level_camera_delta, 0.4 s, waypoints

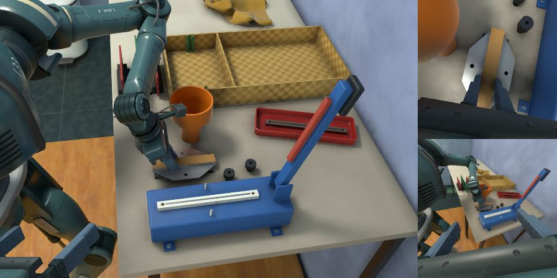R -181 488 273, 32 39 87, 91 -37 -17, 110. L -56 816 673, 40 92 7, 17 0 -99, 26. Base. Camera 847, 3 74 68, 100 -4 0

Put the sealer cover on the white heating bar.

L504453490500500500494 B500500500
